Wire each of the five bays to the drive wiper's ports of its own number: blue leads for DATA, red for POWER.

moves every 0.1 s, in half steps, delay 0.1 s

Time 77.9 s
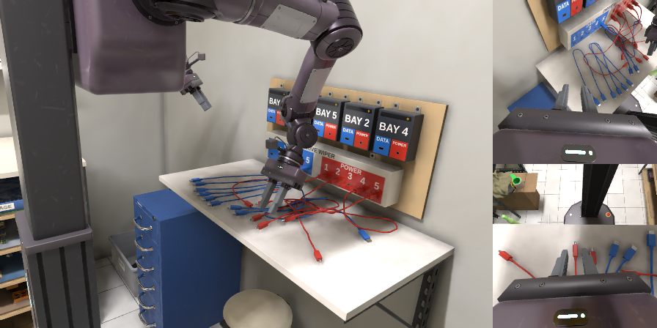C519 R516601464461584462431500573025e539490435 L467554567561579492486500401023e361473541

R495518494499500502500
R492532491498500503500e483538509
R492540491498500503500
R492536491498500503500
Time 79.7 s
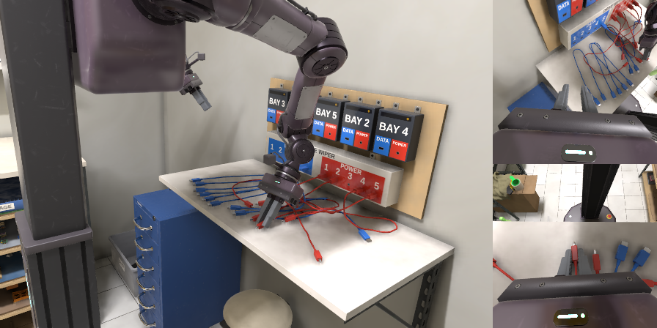C519 R514611463458582460431500573011e534499438 L467555568561579492487500401023e361473541

hold
hold
R501486496500502500500
R502472497500506500500
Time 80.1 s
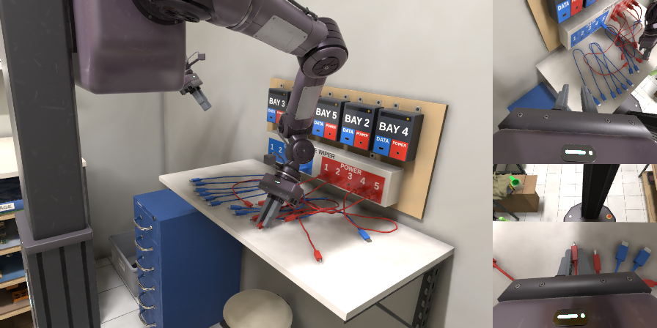C519 R514610462458582460432500573011e535499438 L467555568561579492487500401023e361473541

R507462501500516500500
R513462503500530500500
R519472505499544502500
R524484508500552503500
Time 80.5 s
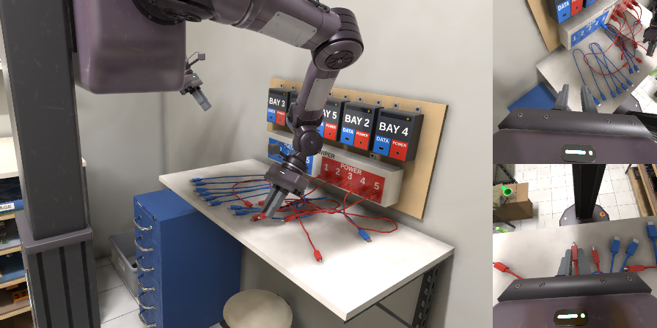C519 R517603463452582468445500584011e540495431 L467554568561579492486500401023e361473541

R524490508500556503500
R524492508500558500500
R525492510500558500500
R525490510502556501500
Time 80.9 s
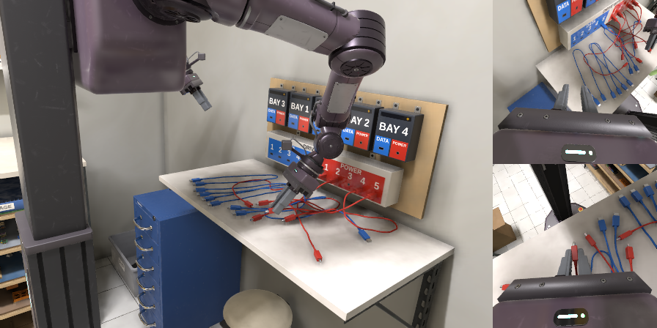C519 R522601465443581488480500598011e546497416 L467554567561579492486500401023e361473541

R524490508502556501500
R524490508502558501500
R525490510502558501500
R527490508502556501500
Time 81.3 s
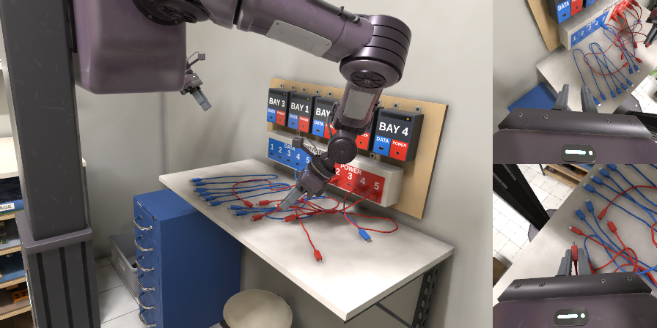C519 R528599468443581517529500596011e549500398 L467554567561579492487500401023e360473541

R525492510502556501500
R525492510502556501500
R525490510502558501500e490504441
R525490510500558500500
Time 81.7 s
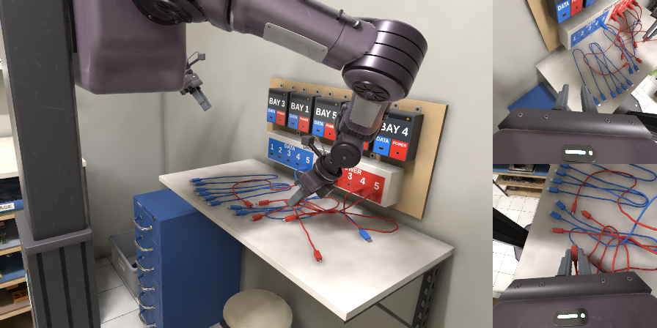C519 R534597471455580540567500575011e547502382 L467554567561579492487500401023e361473541

R525490510500556500500
R524492508503556500500
R525492510503558500500
R525490510502558501500
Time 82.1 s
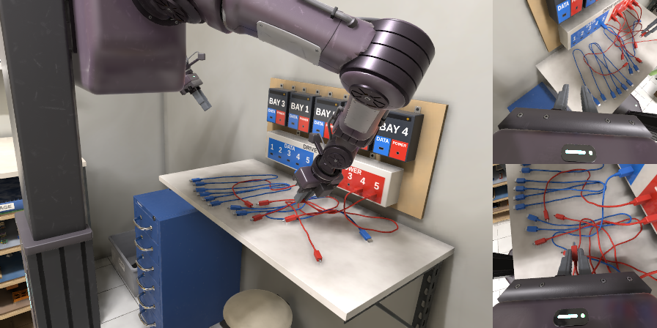C519 R540595473477580556592500539011e544503371 L467554567561579492486500401023e361473541

R525490510502556501500
R525492510501556498500
R525490510501556498500
R525490510503558500500e498510503
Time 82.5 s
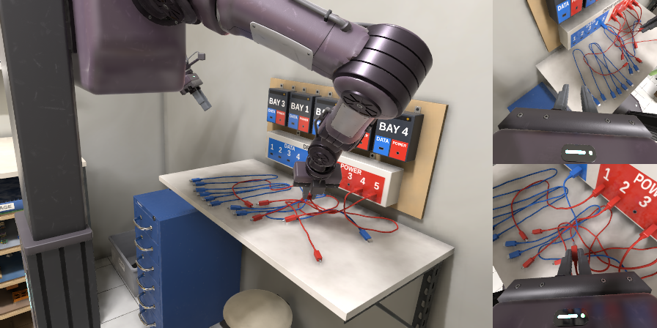C519 R545594476499579561600500502011e541505365 L467554567561579492487500401023e361473541

R524492508503558500500
R525490510501556498500
R525490510500556500500
R525492510500556500500
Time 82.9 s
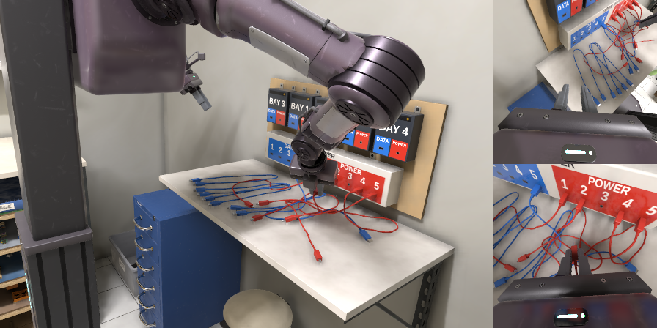C519 R551592478526578557591500459011e540508367 L467554567561579492487500401023e361473541

R525494510501554498500
R525496510501548498500
R521498509501534498500
R514502505498520499500
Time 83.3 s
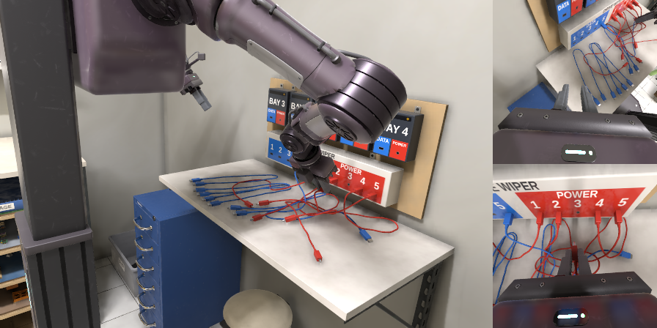C519 R557591481547578541565500424011e539516374 L467555568561579492487500401023e361473541

R507502501
R503500500
hold
R501498498e504494505
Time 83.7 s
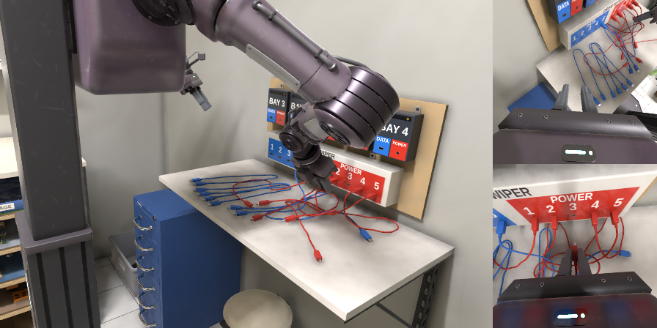C519 R559591482550578537560499420011e538518377 L467554567561579492487500401023e361473541

hold
hold
hold
hold
R519500508503500500500
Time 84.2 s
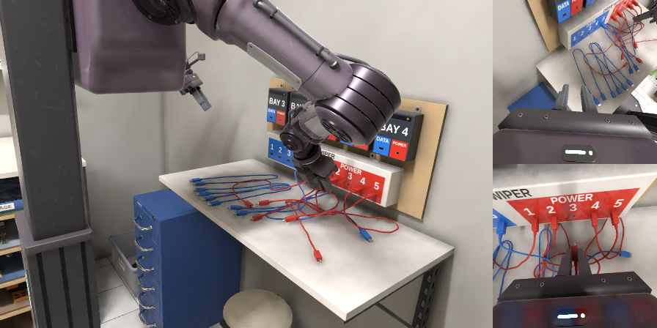C519 R559591482550578537561499420011e538517378 L467555568561579492487500401023e361473541

R538500519
R543498526
R539498525
R530498520
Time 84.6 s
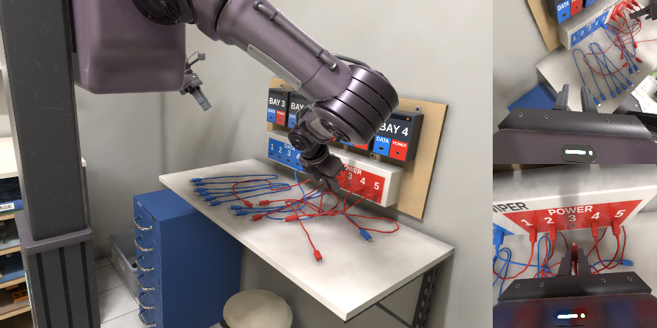C519 R564591485550578538561500420011e539518381 L467554567561579492487500401023e361473541

R522498514
R517498511
R514498508
R512498507
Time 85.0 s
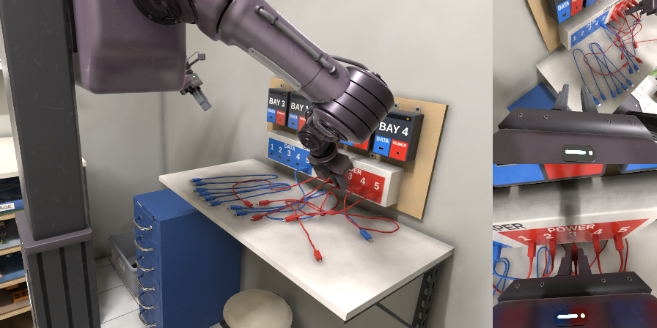C519 R571591490550578538561500420011e539518385 L467554567561579492487500401023e361473541

R512500507e505496516
R515500509
R519500512
hold
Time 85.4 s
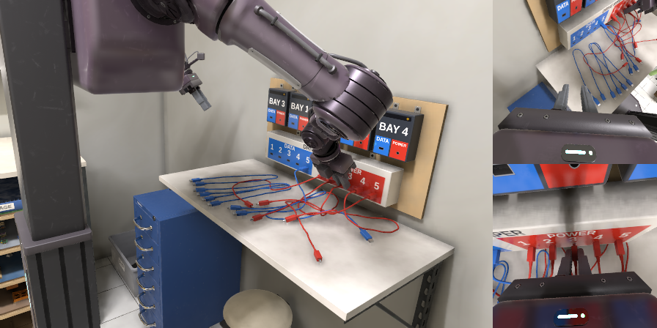C519 R573591491550578538561500421010e540518387 L467554567561579492486500401023e361473541

hold
R508500503
R501500498
R496498495
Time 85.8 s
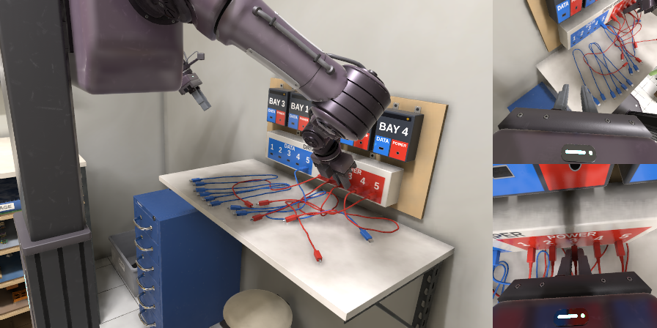C519 R573591492550578538561500420010e540518388 L467554567561579492487500401023e361473541

R495498494
hold
hold
R495498496500500500512
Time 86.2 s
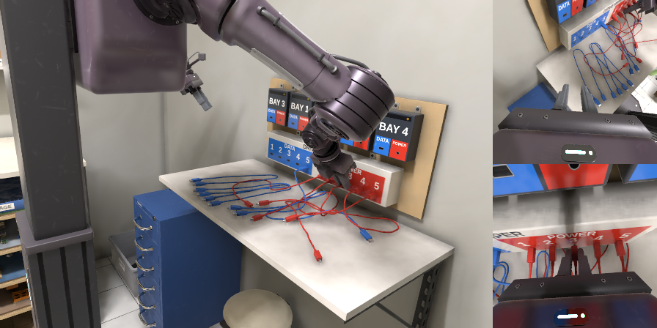C519 R573591492550578538560500420010e540518387 L467555568561579492487500401023e361473541

hold
hold
hold
hold
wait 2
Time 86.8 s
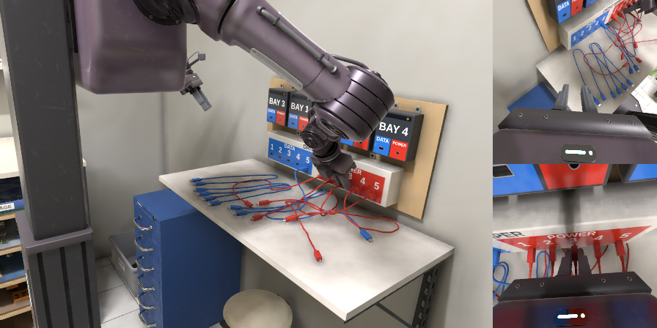C519 R573591492550577538560500420010e540518387 L467555568561579492487500401023e360473541

hold
hold
hold
hold
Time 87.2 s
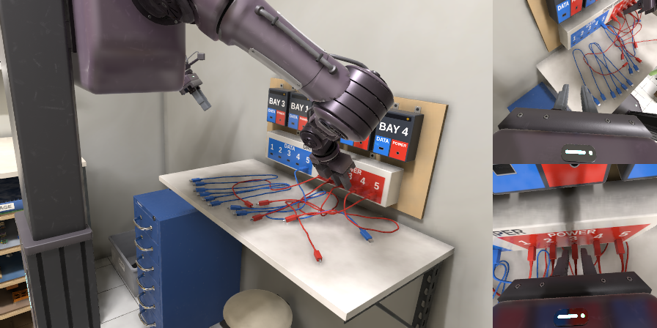C519 R572591491550578538560500420022e540518386 L467554567561579492487500401023e360473541

hold
hold
hold
R493486489502502501517
R486474482500504503500
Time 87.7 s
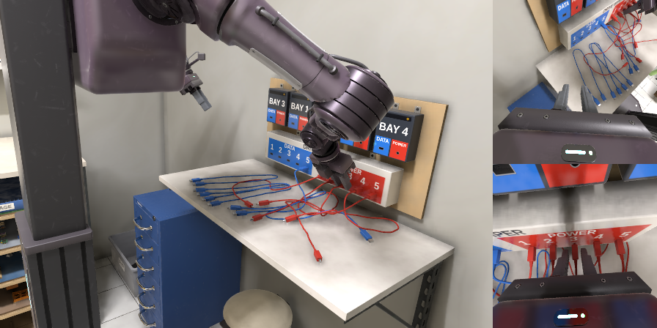C519 R572591491550578538560500420022e540518386 L467555567561579492487500401023e361473541

R485462471499514504500
R489456461498526506500
R499460456498538509500e487522507
R506468454500548513500e477536523
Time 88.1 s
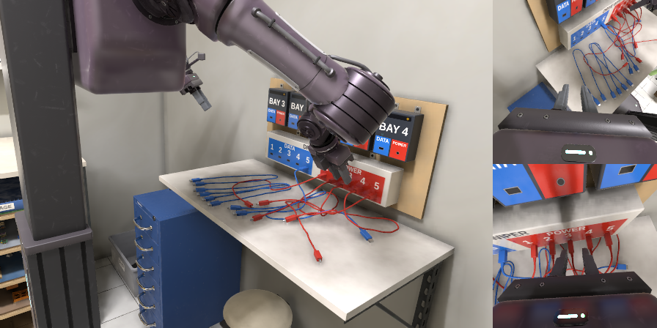C519 R570584486552579532551501414035e539519383 L467554567561579492487500401023e361473541

R512478451501552516500e469548534
R514488450501554516500e459554544
R514498450502556514500e438568551
R514508450505556514500e418576550
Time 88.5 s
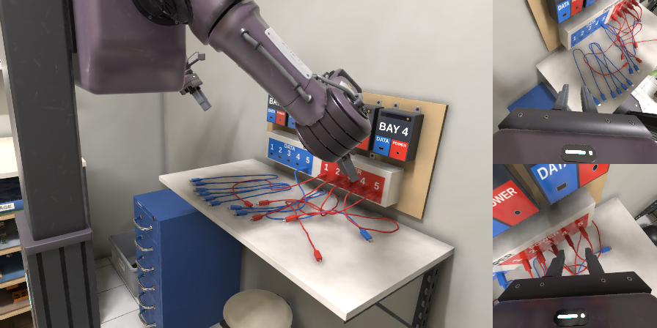C519 R572578476551585513516506401039e532528389 L467554568561579492487500401023e361473541

R512524446506554515500e415566538
R510532445507554513500e434546517
R510540445509554512500e458526495
R512548449507554511500e481510485
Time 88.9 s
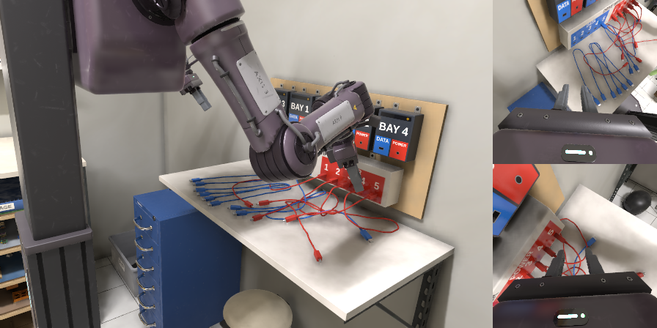C519 R575582465544590498474510404039e515542396 L467555568561579492487500401023e361473541

R513556454508548509500e500498477
R509558462509538505500e511494473
R505548474506524502500e514494478
R501532486504512501500e511492489
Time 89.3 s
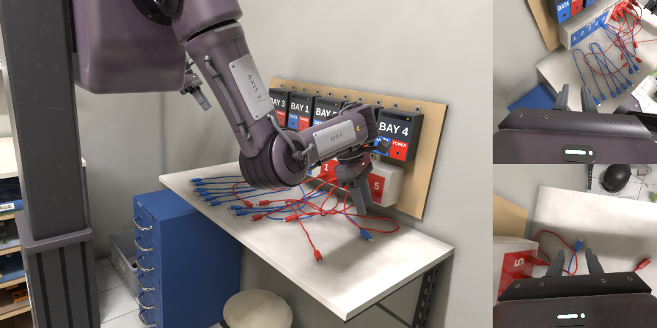C519 R578595456536593489441513420039e513543391 L467555567561579492486500401023e361473541

R499516494502506501500e506494495
R500506497e504496501
hold
hold
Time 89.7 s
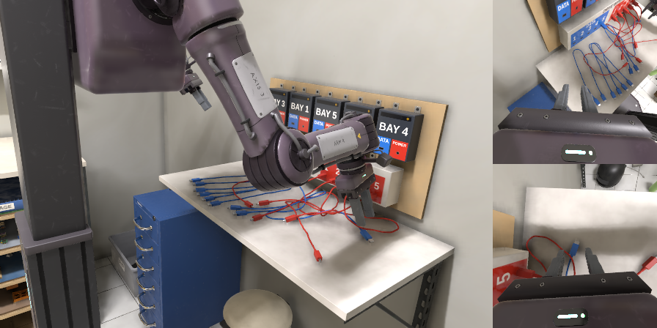C519 R578599454534593488436513424039e514542389 L467554567561579492487500401023e361473541

R500498497
hold
R500500497503500500500
R504508495508500503500
R511518493511502509500
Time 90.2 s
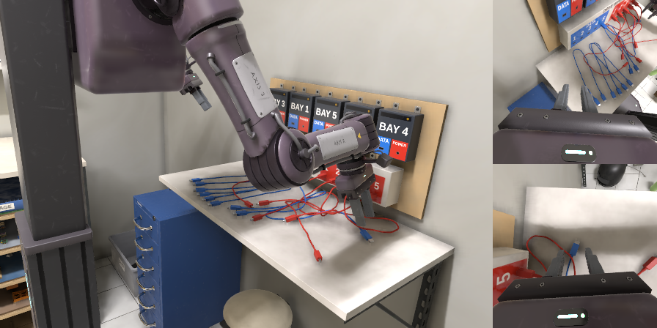C519 R578600454534593489436515424039e514542389 L467555567561579492487500401023e361473541

R517526491516502512500
R521530493519502512500
R514534495514502508500
R504532501508502506500
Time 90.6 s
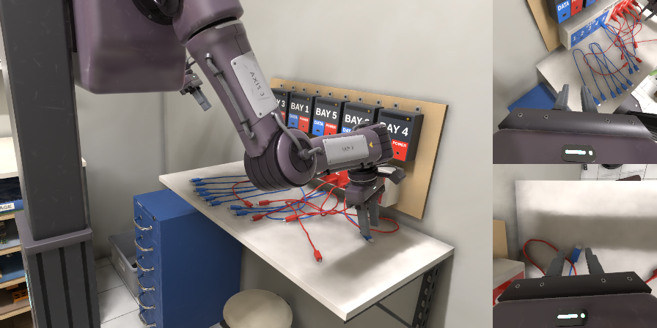C519 R582606453526597500434517427039e514542388 L467554567561579492487500401023e361473541

R494522505
R487510507
R489502504
hold
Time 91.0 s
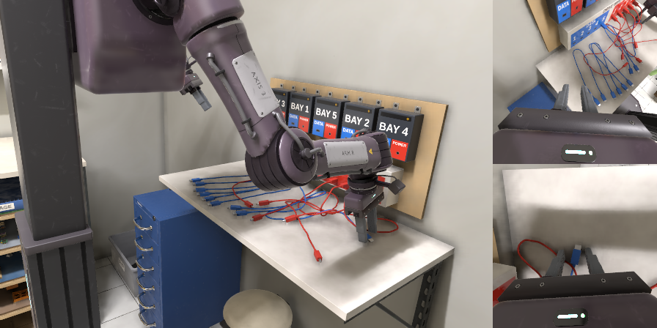C519 R581610454524597501433518428039e515542388 L467554567561579492487500401023e361473541

R498500499
hold
R500500497502500501460
hold
hold
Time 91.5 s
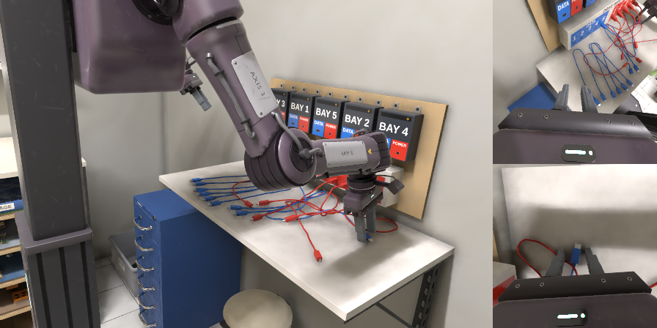C519 R580610455523597502433518428039e515542388 L467554567561579492487500401023e361473541

hold
hold
hold
hold
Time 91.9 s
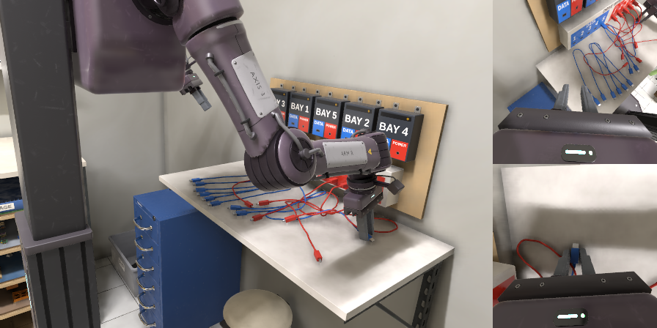C519 R580611455523597502433518428015e514542388 L467555567561579492487500401023e361473541

hold
hold
hold
R500498497500500500525
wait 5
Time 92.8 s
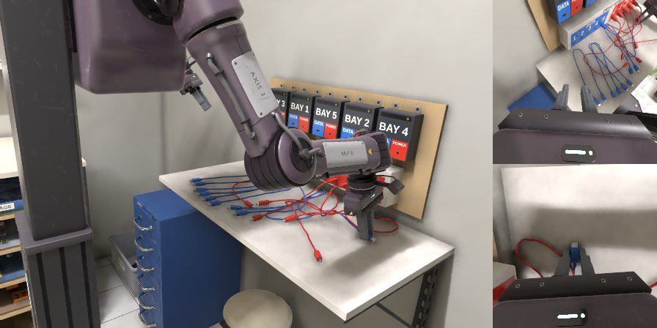C519 R580610455523597502433518428018e514542388 L467554567561579492487500401023e361473541

hold
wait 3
R500496497
R498488496
R498478493
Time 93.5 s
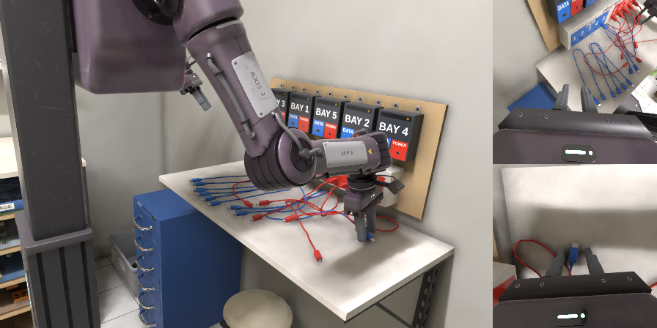C519 R580610455523597502433518428040e514542388 L467554567561579492487500401023e361473541

R500466490e500502503
R499460489
R500466490
R499480492
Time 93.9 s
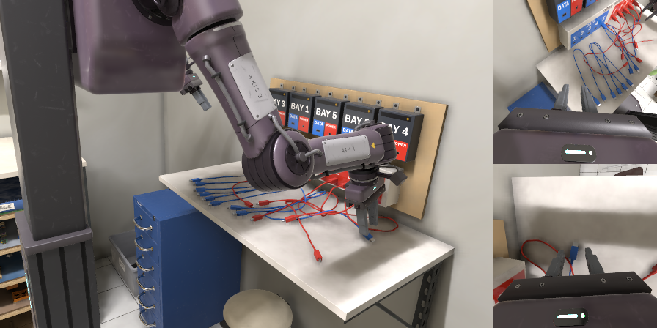C519 R580604453524597502433518428040e513543389 L467555567561579492487500401023e361473541

R499490494
R500494497
hold
hold
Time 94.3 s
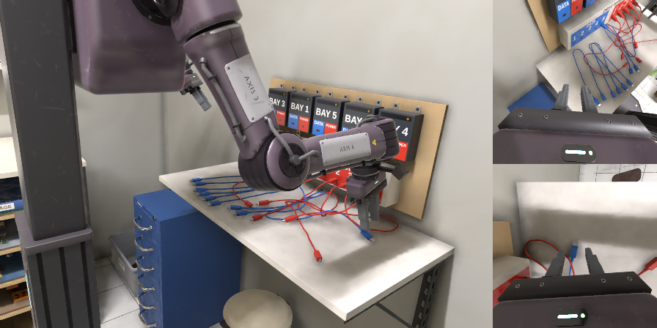C519 R580601452523597502433518428040e512544390 L467554567561579492487500401023e361473541

R497504500495502494496
R496508505487504487500
R495512509481506482500
R499514512478508480500
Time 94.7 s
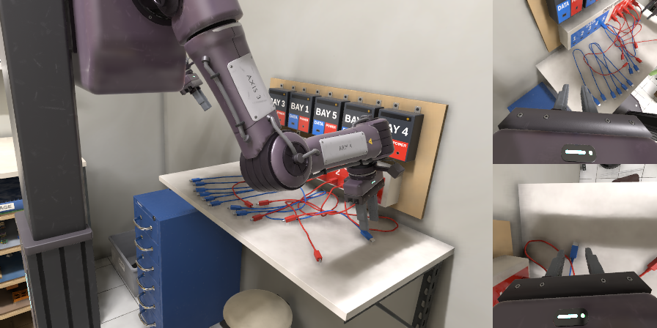C519 R580602453528596497432517428039e513543389 L467554567561579492487500401023e361473541

R501524508482506484500
R506532502490504490500
R506530499
R502522497
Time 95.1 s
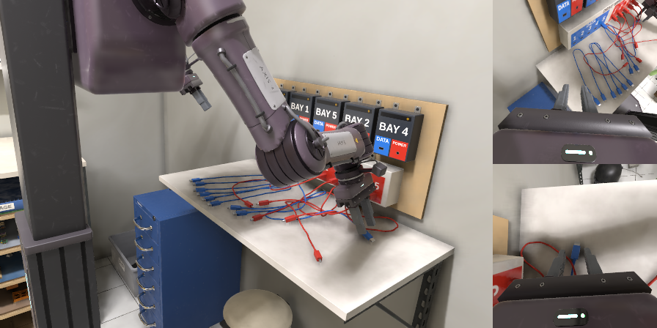C519 R580607455538591483431515429036e519539390 L467555568561579492487500401023e361473541

R500510497
hold
hold
hold
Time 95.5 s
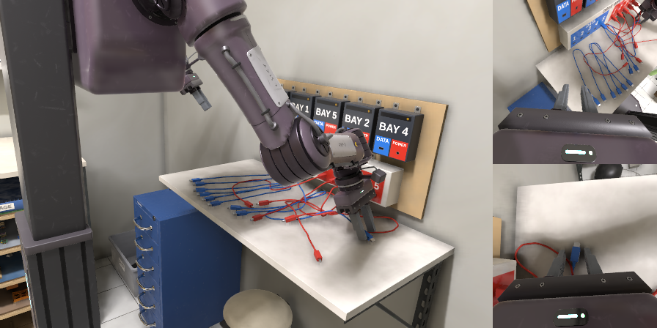C519 R581610455538591482431516429036e520539390 L467554567561579492487500401023e361473541

R500500497500500500464
hold
hold
hold
hold
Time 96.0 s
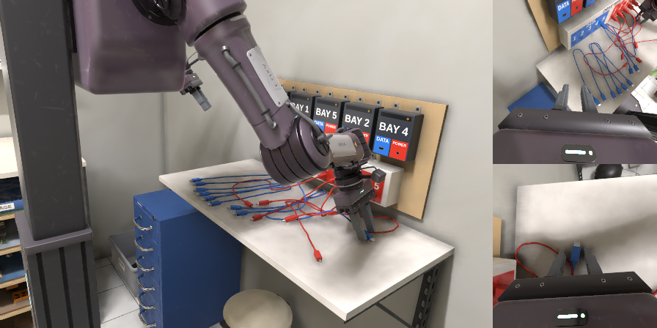C519 R581610455538591482431516429035e520539390 L467555568561579492487500401023e361473541

hold
hold
hold
R498488496
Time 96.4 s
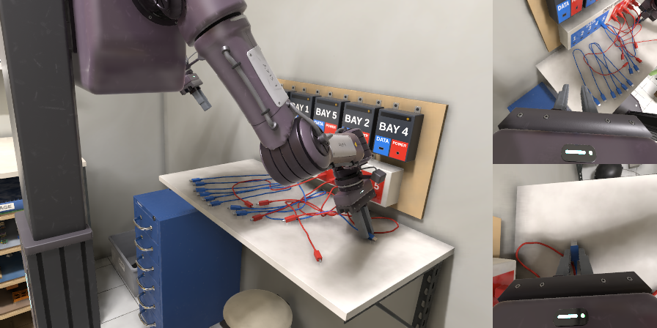C519 R581610455538591482431516429014e520539390 L467555567561579492487500401023e361473541

R496476492
R490472477
R483474459
R477482439
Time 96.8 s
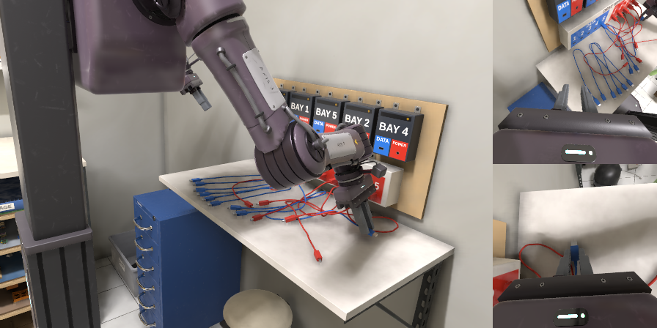C519 R580606453538591483431516429014e518540388 L467555568561579492487500401023e361473541

R472492425
R470498418
R470500418
R470502421
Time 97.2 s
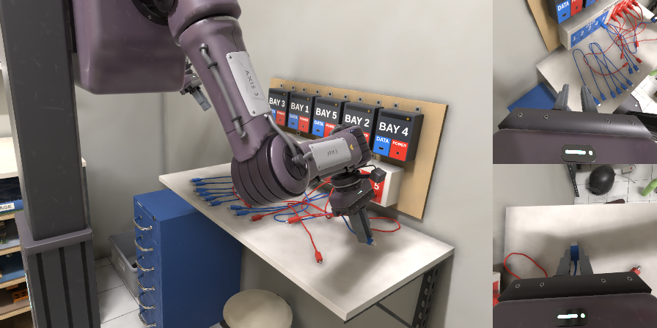C519 R573604436539591483431516429014e510542374 L467554567561579492487500401023e361473541

R470504424
R473512434e471482442
R479522448e486480453
R488524470
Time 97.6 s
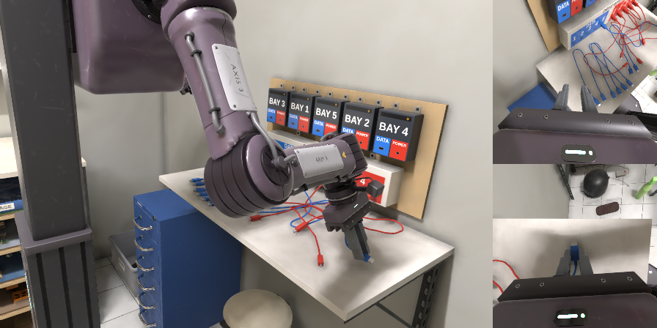C519 R567606421538591483431516429014e502539360 L467554567561579492486500401023e361473541

R495522486
R499514494
R500504497
hold
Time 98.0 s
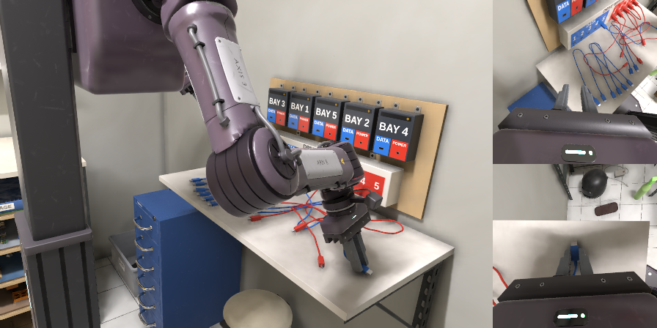C519 R566610419538591482431516429014e503536356 L467555567561579492487500401023e361473541

hold
hold
hold
R501500498500500500511
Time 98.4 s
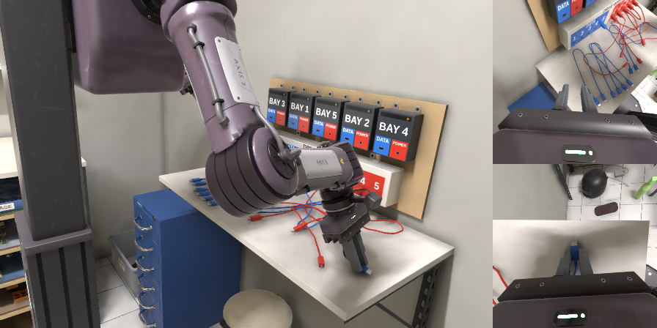C519 R566610419538591483431516429014e503536356 L467554567561579492487500401023e361473541

hold
hold
hold
hold
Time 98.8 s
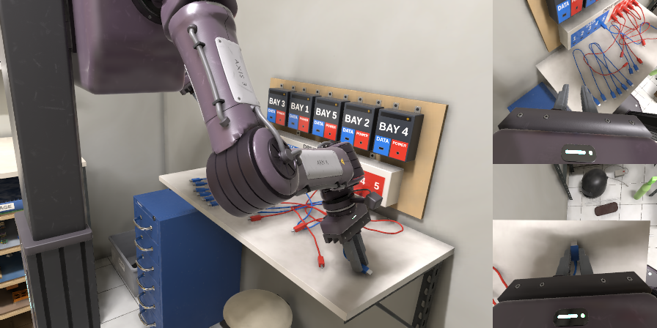C519 R566610419538591482431516429020e503536356 L467554567561579492487500401023e361473541

hold
hold
hold
hold
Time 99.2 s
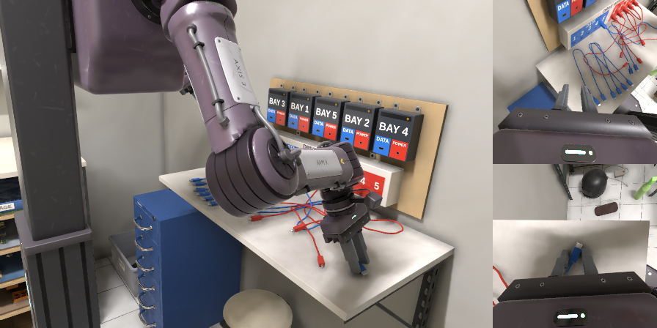C519 R566610419538591482431516429026e503536356 L467554567561579492487500401023e361473541

hold
R500502497
hold
hold
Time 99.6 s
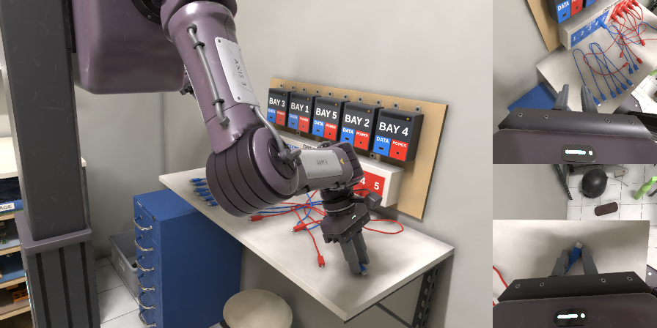C519 R566610419538591482431516429026e503536356 L467554567561579492487500401023e361473541

R496486499
R492468504500498500500
R494444518498490499500
R499428534495480496500
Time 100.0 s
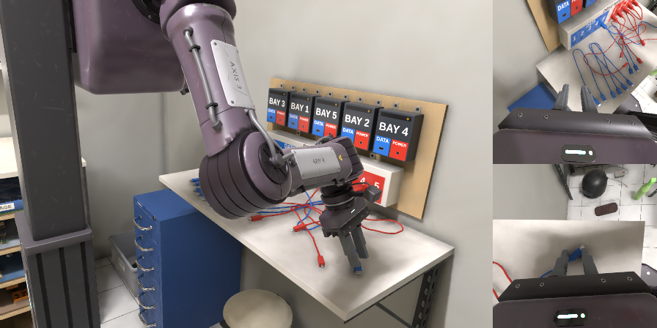C519 R565605420539591483432515428025e501538356 L467554567561579492486500401023e361473541

R509428557491466495500
R517434576489456494500
R521442587489450491500
R519450593489446491500
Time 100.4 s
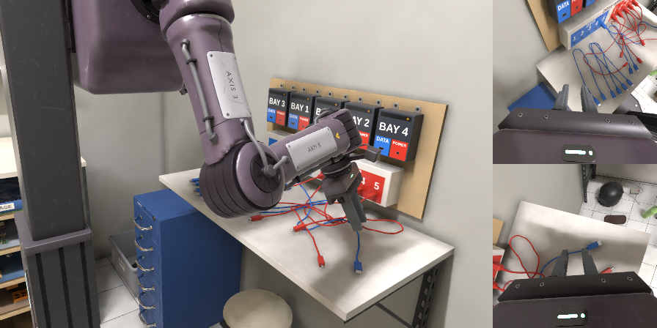C519 R567590434546588489455513411025e500542365 L467554567561579492487500401023e361473541

R515460592490444490500
R508468595493444489500e586462523
R506478593494446488500e596444516
R503488594495446486500
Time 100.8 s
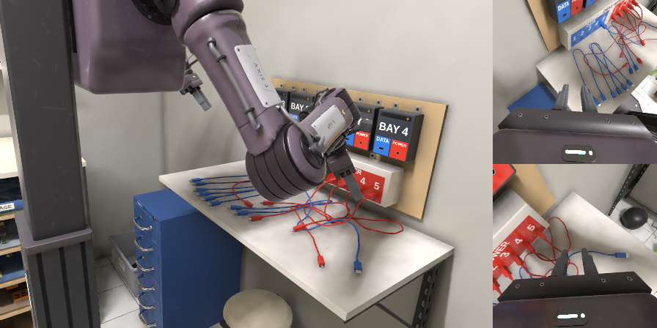C519 R571582456555583504497507400025e515538372 L467554567561579492487500401023e361473541

R499500590497444488500
R495508588499444489500
R493514584500448487500
R490518578501452488500
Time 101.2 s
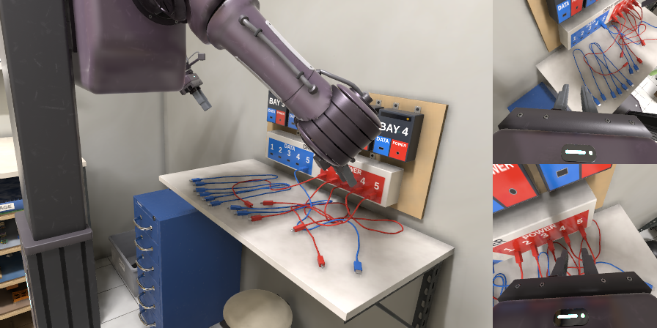C519 R571582477557578525538502408025e533524376 L467555568561579492487500401023e361473541

R492516559502462491500
R495512536504474495500
R495506516504486498500
hold
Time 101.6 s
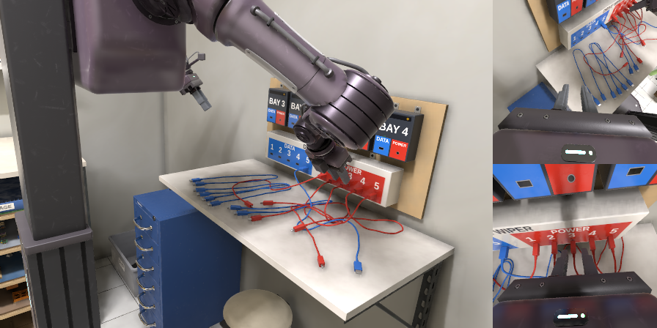C519 R569585488554575539559499419025e538519380 L467555568561579492487500401023e361473541

hold
R500500497
hold
R502506501
R506510505
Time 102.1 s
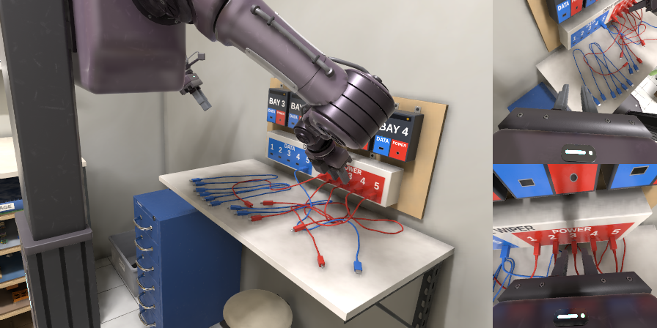C519 R569586489553574541561500420025e538519380 L467554567561579492487500401023e361473541

R512518507
R517522508
R514518508
R511512506
